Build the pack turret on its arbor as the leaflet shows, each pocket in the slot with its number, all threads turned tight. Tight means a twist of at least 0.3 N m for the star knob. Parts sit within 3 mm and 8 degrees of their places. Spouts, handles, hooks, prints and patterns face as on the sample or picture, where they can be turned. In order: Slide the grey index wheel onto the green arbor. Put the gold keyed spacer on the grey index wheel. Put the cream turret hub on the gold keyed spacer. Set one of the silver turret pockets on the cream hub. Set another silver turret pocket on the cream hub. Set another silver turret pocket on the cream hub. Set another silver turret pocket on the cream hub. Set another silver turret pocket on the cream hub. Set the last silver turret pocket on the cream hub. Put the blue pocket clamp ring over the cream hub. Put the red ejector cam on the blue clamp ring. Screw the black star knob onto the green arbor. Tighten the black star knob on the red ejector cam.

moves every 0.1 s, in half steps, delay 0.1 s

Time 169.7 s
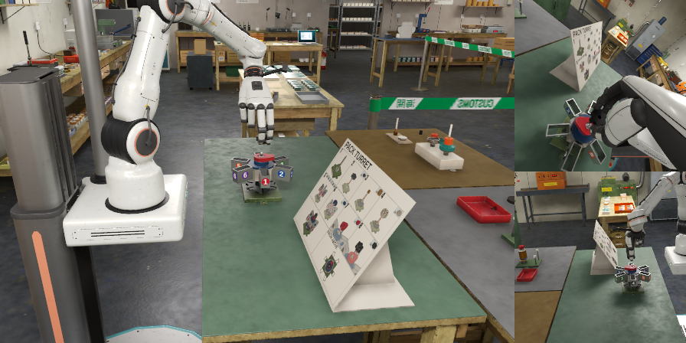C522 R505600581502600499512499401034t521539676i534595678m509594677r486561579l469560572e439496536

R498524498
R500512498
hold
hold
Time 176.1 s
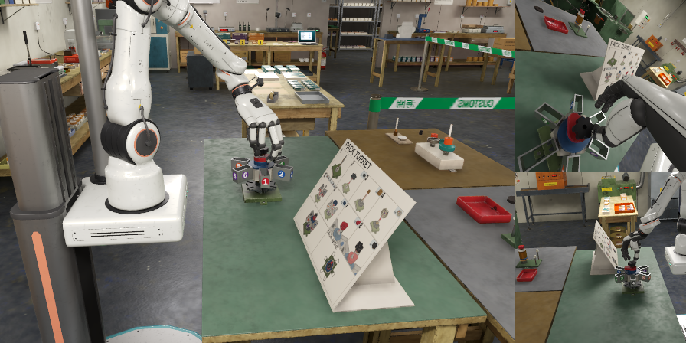C522 R506610570500600500567500426042t518541675i534605678m509605678r486557594l470555585e428490521

R541500545500484500500t507489502
R555500518500486500500t510496501
R557500494502486500500t510501500
R546500469502486498500t509508500
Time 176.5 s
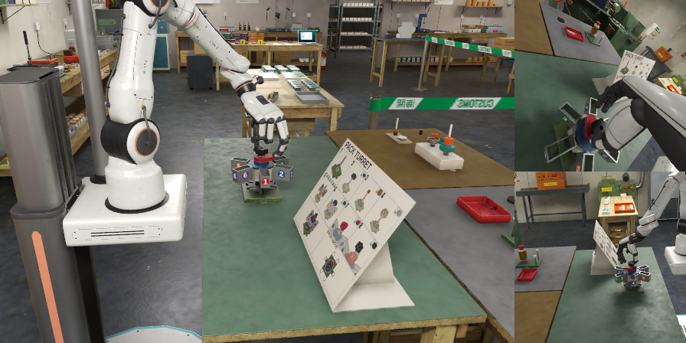C522 R512610581500600499577499436066t515517677i534605678m509605678r486557594l470555585e432492526

R529498452500486498500t505514499
R502498446500486498500t498519499
R478500448500484498500t493519499
R455502463498482498500t489513499
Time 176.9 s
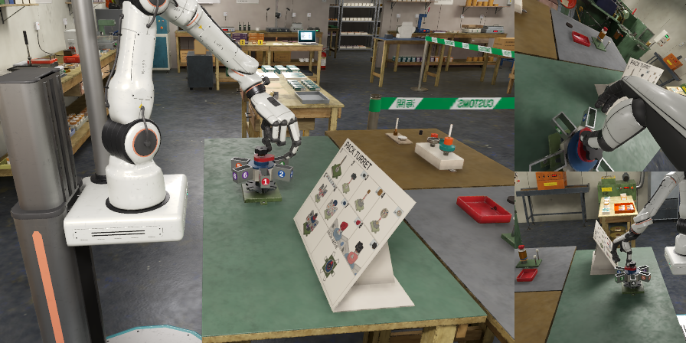C522 R519609574500600500582500443062t538521677i534605678m509605678r486557594l470555585e430491521

R443504486498482498500t486501500
R448504520498482500500t484492501
R463502546498482500500t487486502
R488500559500482500500t494481503
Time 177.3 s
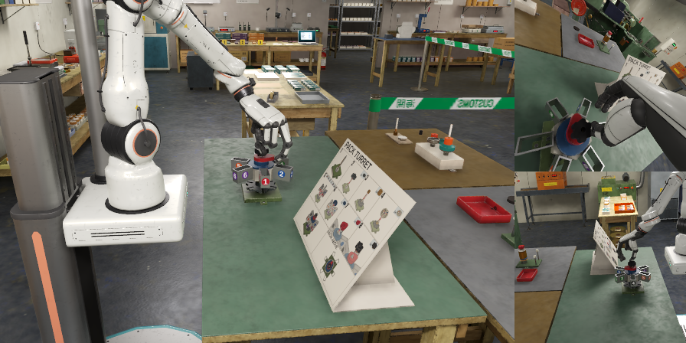C522 R509609571500600500588500453037t520546673i534605678m509605678r486557594l470555585e424489514

R514500561500484500500t503483503
R539500545500486500500t507490502
R552500524502486500500t511498502
R554500496502486500500t511505501
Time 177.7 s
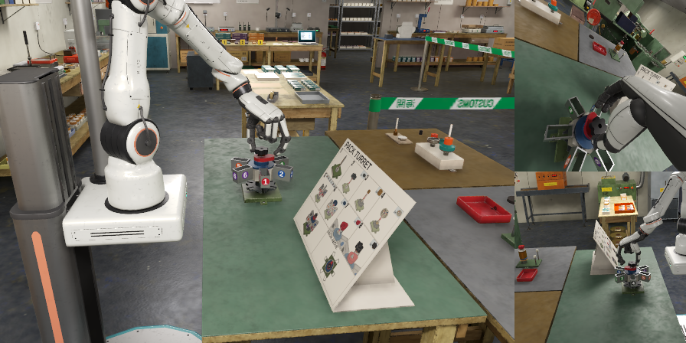C522 R510609583500600499594499465064t511519676i534605678m509605678r486557594l470555585e427490519

R548500473502486498500t510512500
R531500454502484496500t505519499
R508500442500484496500t496524499
R480502444498484498500t487523499
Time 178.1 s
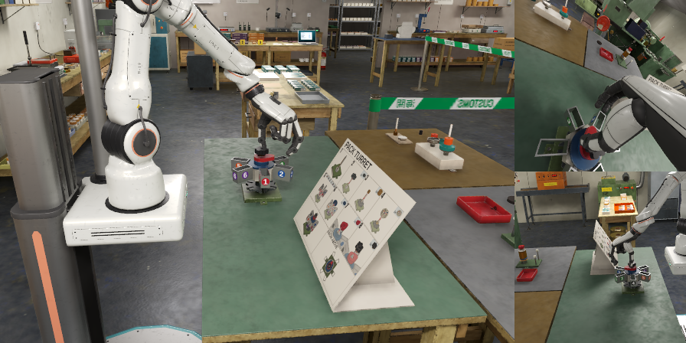C522 R519609582499600500596501473072t533511677i534605678m509605678r486557594l470555585e428490518

R457504457498482498500t482513499
R445504488498480498500t485498500
R447502518498482498500t488491501
R463502544500482500500t493486502
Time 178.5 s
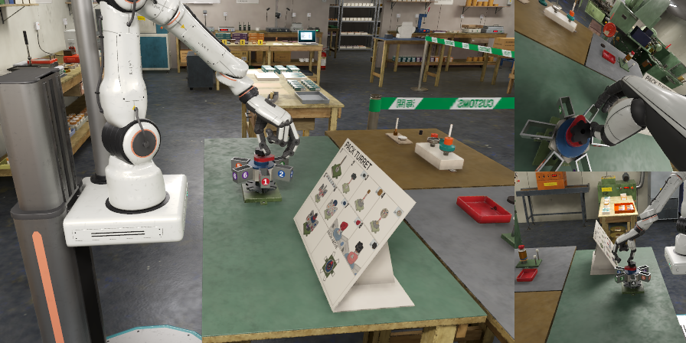C522 R513609573500600500599500485038t522545674i534605678m509605678r486557594l470555585e420489509

R482500559500484500500t500483503
R510500561500484500500t507487503
R533500550502486500500t511495502
R550500526502486500500t514503501
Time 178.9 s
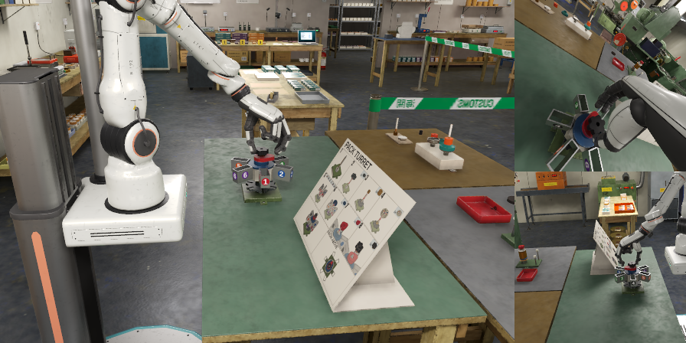C522 R509609583501600499600499498062t508522676i534605678m509605678r486557594l470555585e422489511

R558502500502486500500t513509500
R548502473502486498500t507515499
R537500457502486496500t499520499
R533498462502490496500t495524499
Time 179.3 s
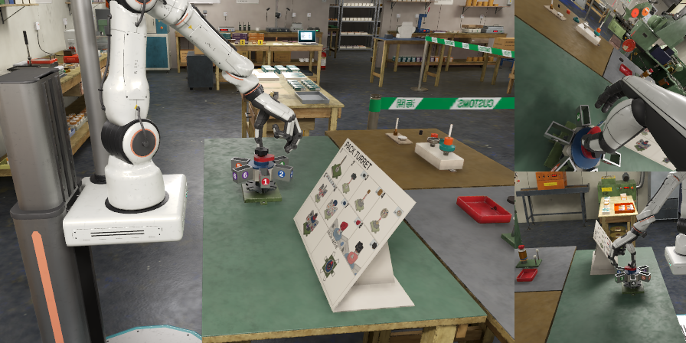C522 R518610586499600499600501508073t534511677i534605678m509605678r486557594l470555585e426490515

R534500470t486528499
R519500459498494498500t481532498
R496500440t477537498
R472500436t470539497
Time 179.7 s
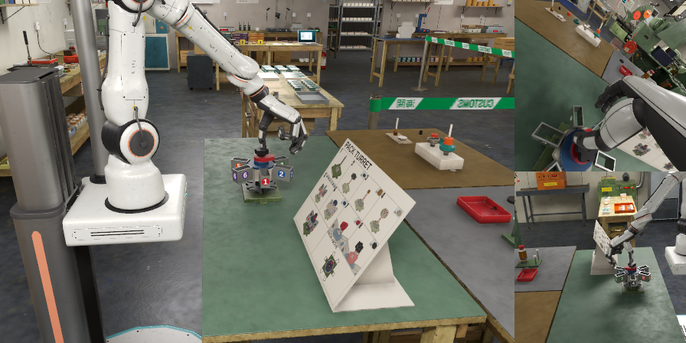C522 R521610582499600501600501509073t552510675i534605678m509605678r486557594l470555585e425490514

R456500445t460535498
R447502460t452528497
R442502476t449518498
R446504492t448505500
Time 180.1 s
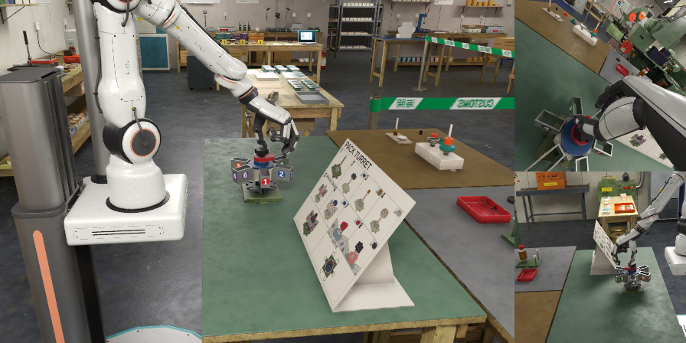C522 R513609578502600501600498507039t563544671i534605678m509605678r486557594l470555585e417489507

R454504501t449492502
R469504490t454479504
R481504479t458467507
Rt457460507
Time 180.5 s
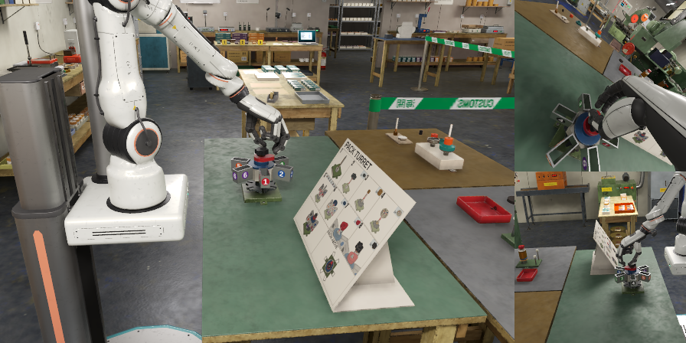C522 R506610582502600500600498510016t543567665i534605678m509605678r486557594l470555585e417489506

Rt456452507
Rt457445507
R479506458498496504500t456440505
R476514446496494504500t456449500
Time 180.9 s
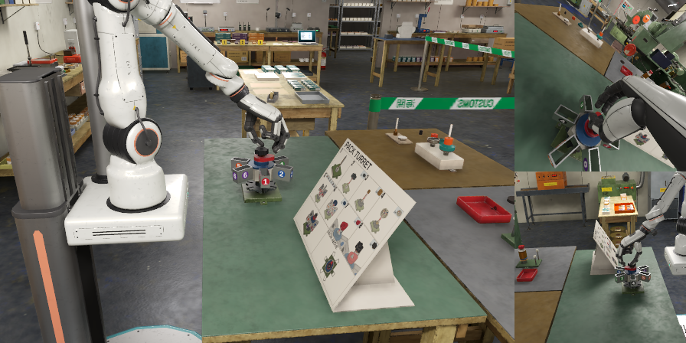C522 R506608584501600501599499511034t537549671i534605678m509605678r486557594l470555585e417489505

R492508471500494502500t498495501
R495502490t518519504
Rt521525504i499497500
Rt515516501
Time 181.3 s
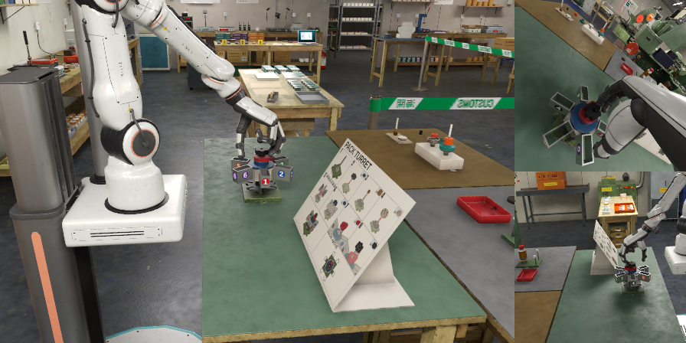C522 R502610576499600500599501514072t505512675i534607678m509605678r486557594l470555585e413490501

Rt508507500
Ri500496500
R500502500500488500500
R502502504500468500500i500496500
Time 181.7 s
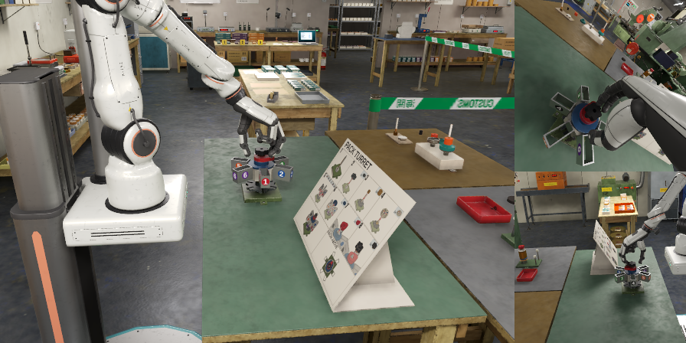C522 R503610576499600499599501514056t521528676i534607678m509605678r486557594l470555585e413490501

R504502506500456502500i500496500
R504498506502460502500
R504498504502470500500
R502498504502474498500i500497499
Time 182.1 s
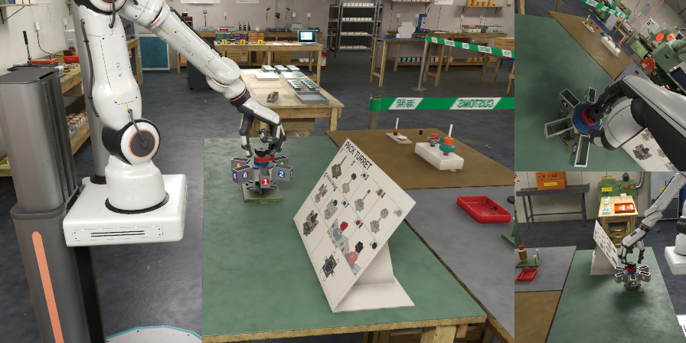C522 R503611577499600499592502540055t521528676i533604678m509605678r486557594l470555585e412490501

R502498504502476500500
R502498504502476500500
R504498504502476500500i500499500
R502498504500476500500
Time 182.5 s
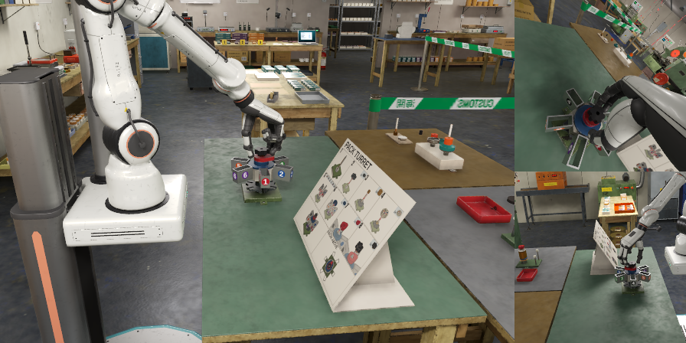C522 R504611578499600499583501556054t521528676i533602678m509605678r486557594l470555585e412490502

R502498504500476500500i501502500
R502498502502476500500
R502498504502478500500i501502500
R504498504502478500500
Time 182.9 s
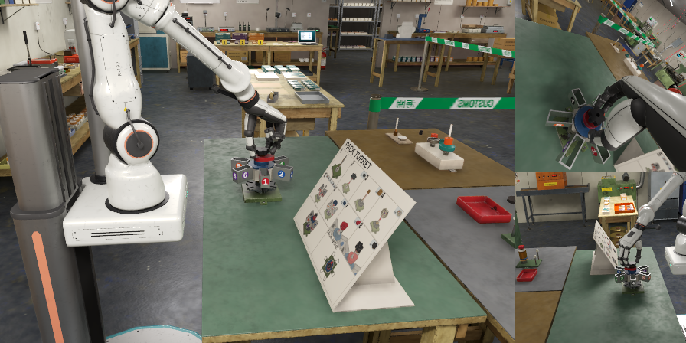C522 R505611579499600499571501570054t521528676i534603678m509605678r486557594l470555585e413489504

R502498502502484500500
hold
hold
Rt500501500m500499500
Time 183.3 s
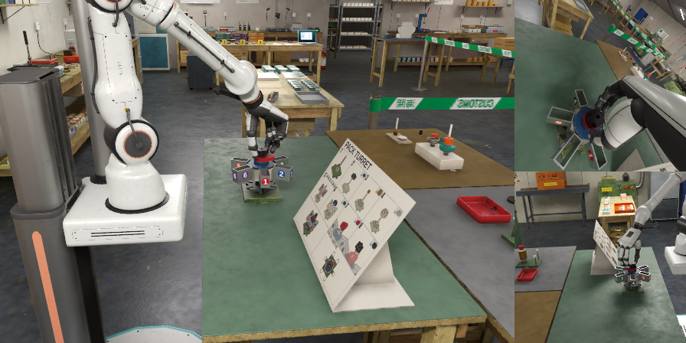C522 R505610580500600499563501578055t521528676i534604678m509605678r486557594l470555585e415489506

R500496498t500505500i500496500m500495500
R500496498500498498500
Rt500504500i500496500m500495500
R498500498500500500500t500503500i500496500m500495500
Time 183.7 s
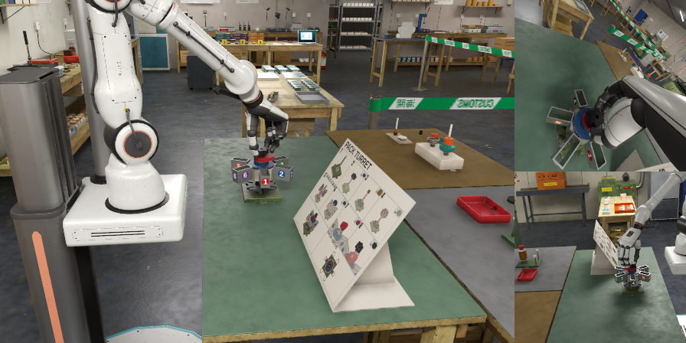C522 R505610580500600500563500578046t521532676i534601678m509600678r486557594l470555585e415489506

Rt500503500i500496500m500495500
Rt500503500i500496500m500495500
Rt500504500i499501500m500495500
Rt500499500m500495500
R498500496500506500500t500506499i499496499m500497499
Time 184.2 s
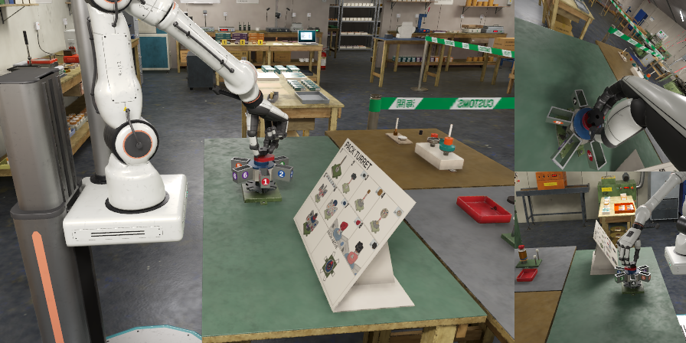C522 R505610580500600500563500578039t521535677i534598678m509594678r486557594l470555585e415489506

R498500496500512500500t502520495i499488498m500491496r500501496l500501497
R498500496500518500500t503533490i498483496m499485493r500500496l501500496
R498500496500522502500t504536488i498481495m499482492r500500496l501501496
R498500496500524500500r500500496l501501496
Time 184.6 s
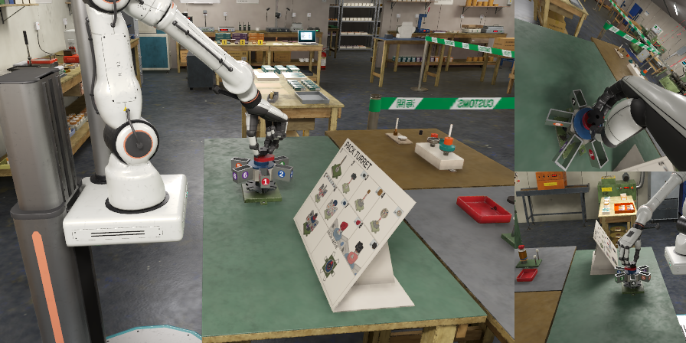C522 R505610580500600500569500572036t521538676i534597678m509593678r486557591l470556582e414489505

R498498498500524500500t505536488i498480495m500482493r500500496
R498498498500522500500r500501496l500501497
R498500498500524500500r500501496l500501497
R498500498500524500500
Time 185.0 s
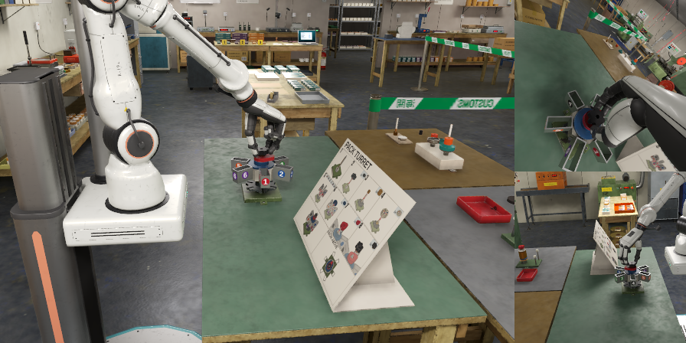C522 R505610580499600500581500559035t519539676i534596678m509593677r486557586l470557578e413490503

R498500496498524500500t507536488i497482495m499481493r499501496l500501497
R498500496498528500500
R498500496500530500500t507536488r499501497l500501497
R496500498500536500500
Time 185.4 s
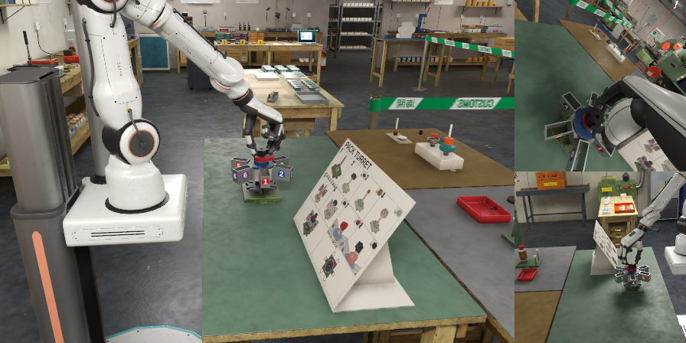C522 R505610580500600500590500543035t520538676i534596678m509593678r486558582l469558574e413490502

R496500498498542502500r500502498
R498498498498548500500
R496498498498548500500
R496498498500548500500
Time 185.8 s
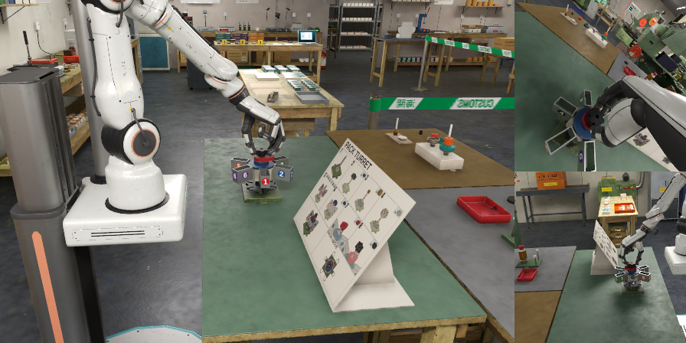C522 R504610580500600500599500513035t521538676i534596678m509593678r486560580l469559572e416489504

R498500498500548502500
R498498498498546502500
R496498498498548502500
R496498500500548500500
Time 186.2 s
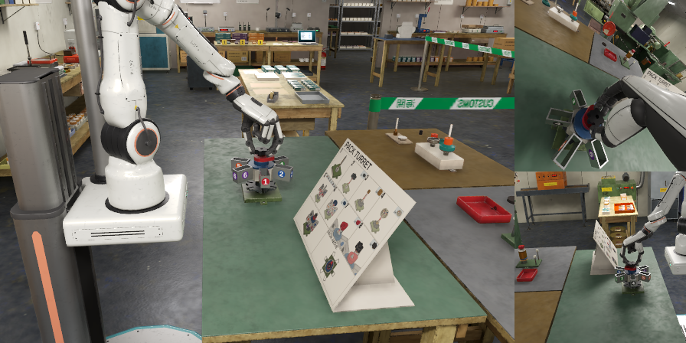C522 R504610580500600500597500476035t521538676i534596678m509592678r486560580l469559572e421489511

R498498500500546500500
R498498500498546502500
R498498500500546502500
R498498500500548502500
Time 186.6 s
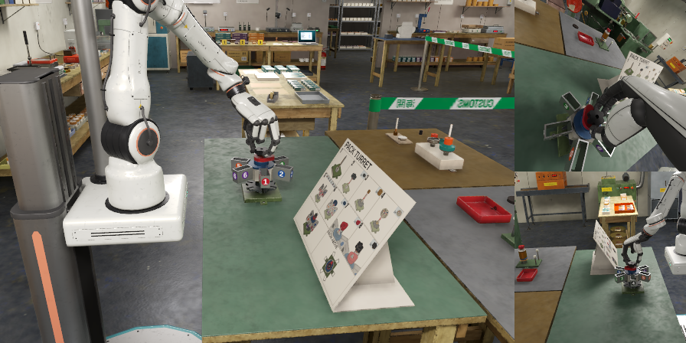C522 R504610580500600500582500443035t521538676i534596678m509592678r486560580l469559572e427490520

R498498498500548502500t507537487i497481494r499501499
R498498500500546502500
R498498500500546502500
R500498500500548500500
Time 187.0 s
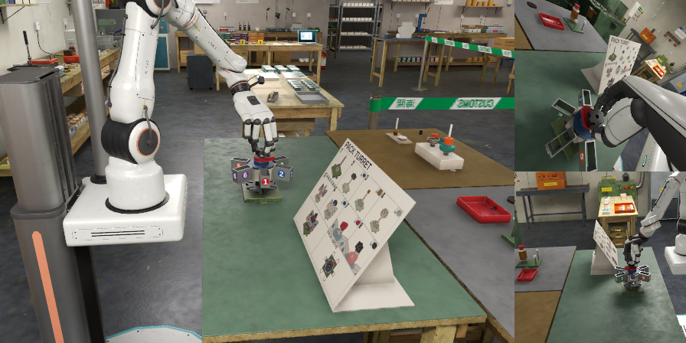C522 R503610580500600500556500417035t522538676i534596678m509592678r485560579l469559572e432493529

R500498500500546500500
R500498500500546502500
R500498500500546502500
R498498500500548500500
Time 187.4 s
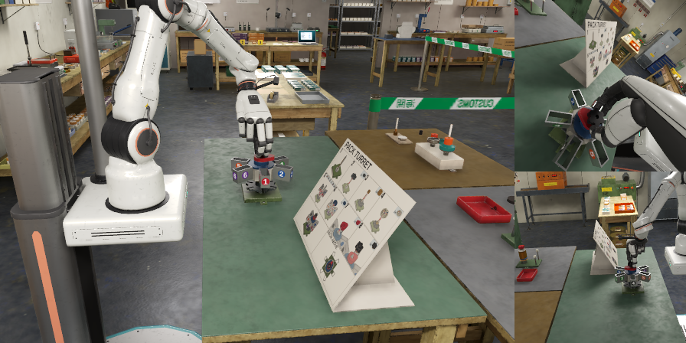C522 R503610581500600500527500404035t521538676i534596678m509592678r485561579l469559572e439496537

R498498500500548500500
R498496500500548502500
R498496500502548502500t511536488i497482495m498482492r500501500
R498498500502542500500
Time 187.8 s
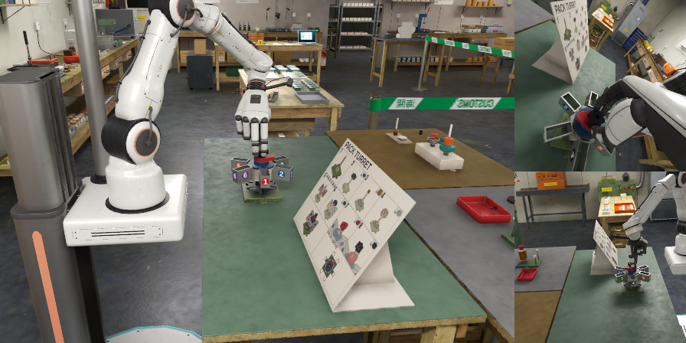C522 R503610581500600499488499401034t517539676i534595678m510593678r485561579l469559572e445500542

R496496498500528500500t514536488
R496496498500520500500
R498498498500492500500t517536488
R502498494i496482495m500492497
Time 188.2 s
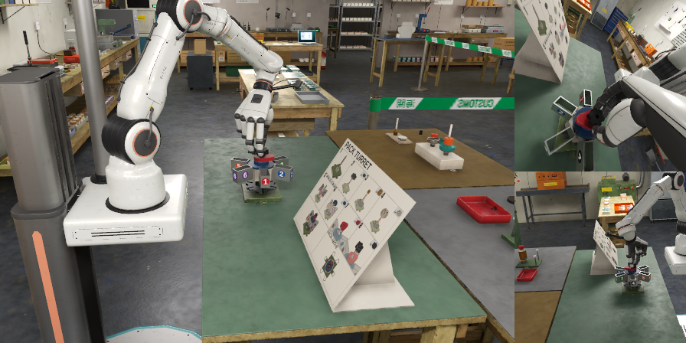C522 R503610582500600499465499406027t517541675i535594677m508585675r486561579l469559572e449502544

Rm500493497
Ri497481494
hold
R505498492502502498500
R505496490502506498500
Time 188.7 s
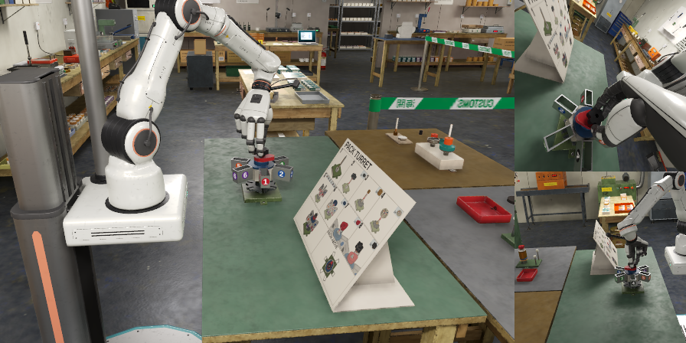C522 R503610582500600499472499404027t519541676i534594678m508585675r486561579l469559572e448502543

R507496488500508500500
R507496490500510500500
R507496490500508498500t515536487m500494498
R505496490500504498500
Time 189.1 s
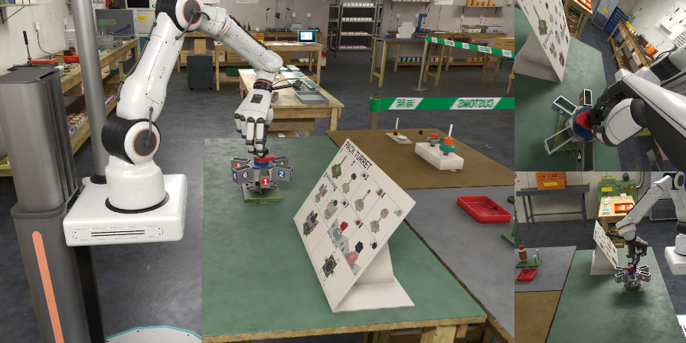C522 R503610582500600500466500406027t517541676i534594677m508585675r486561579l469559572e449502543

hold
Rt517536486
hold
R505496490500504500500
R507494488498508500500t518536487i496482494
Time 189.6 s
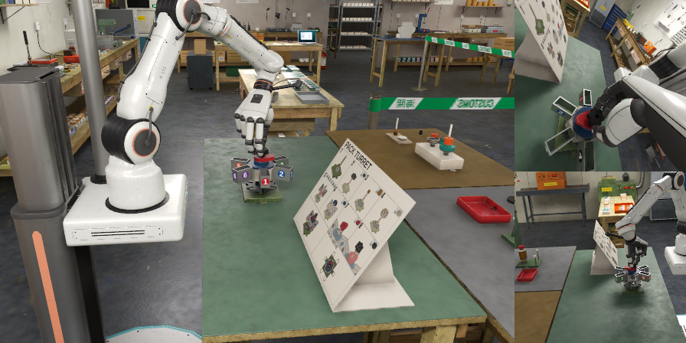C522 R503610582500600500464500407027t517541675i534593677m508585675r486561579l469559572e449502543

R507494488498512498500
R507494488500512498500
R505494488500510498500t520536486
hold
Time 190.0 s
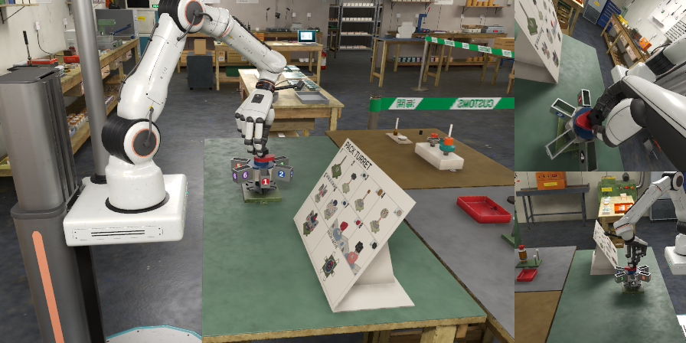C522 R503610582500600500458500409027t516541675i533592677m508586676r486561579l469559572e450503543

hold
R505494488500504500500t516528492i498487496m500495498
R505492488t506510498i499496499m500498499
Rt500499500i500501500m500501500
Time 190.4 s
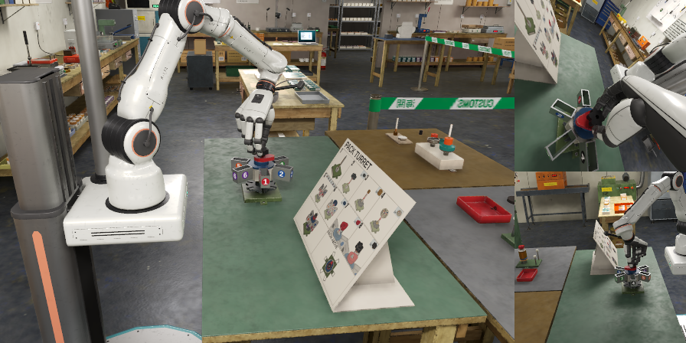C522 R503610582500600500457500410027t515540676i534592677m508586676r486561579l469559572e450503543

Ri500502500
Rt502500500i500503500m500503500
R504494494t503500499i500503500m500504500
R504488494t504496500i500506501m500510501r500499502l500499502
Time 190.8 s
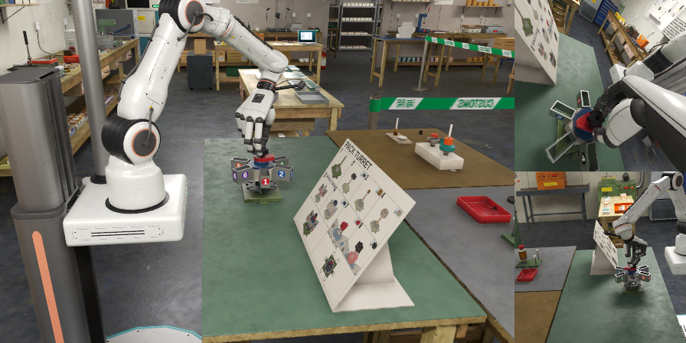C522 R503610581500600500456500410032t513536676i534594677m508586675r486561579l469559572e450503543

R502478494t506490500i500512501m501520502r500500505
R501454492500494498500t505485501i500517501m501525502r500498505l501497507
R495434492500486500500t504484501i500519500m501524501r500495506l501499504
R483428487498472500500t502488501i500514500m501513501r500497508l502497505
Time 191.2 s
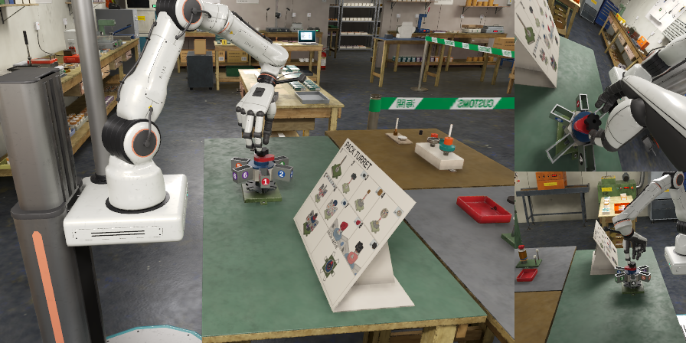C522 R504605580501600500456500410056t519528676i534606678m508605677r486560584l469557575e449501541

R475428478498456500500i500506500l501498504
R468430472500446500500i500499500r500501505l501498504
R466436470498444500500i500498500m500499500r500500503
R466438468498442500500r500500502l501500502
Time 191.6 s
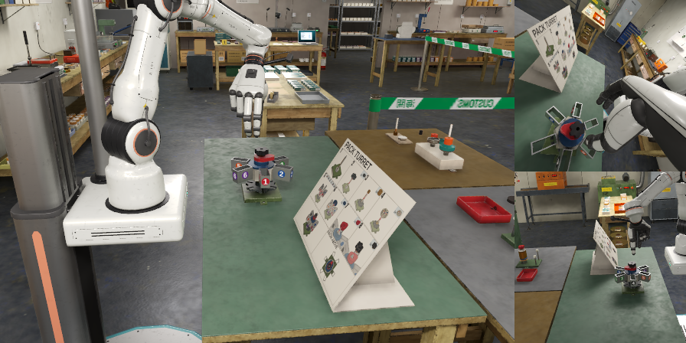C522 R499587576500600501489501401081t521515677i534618678m509618678r486557592l470554582e438495532

R464440467498442500500l500501502
R464442465498448500500
R466446468496456500500
R474458476498470500500
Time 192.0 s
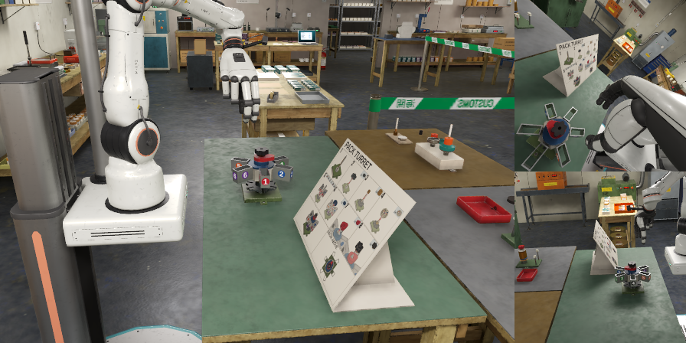C522 R491574569500600500530500405080t521515677i534617678m509617678r486557594l469555584e423490515

R485476485498486500500
R495490492498494500500
hold
hold
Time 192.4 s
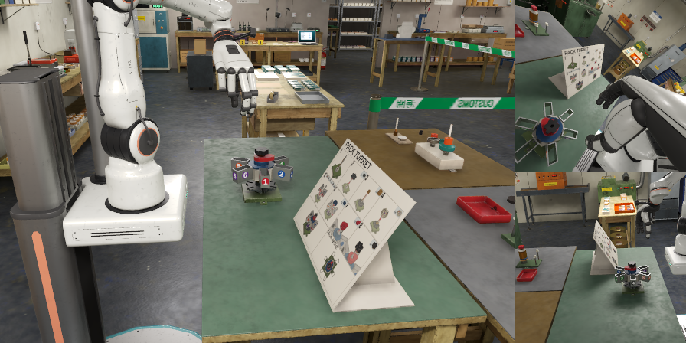C522 R488570566501600500541499409080t521515677i534617678m509617678r486557594l469555584e418489506

hold
hold
hold
hold
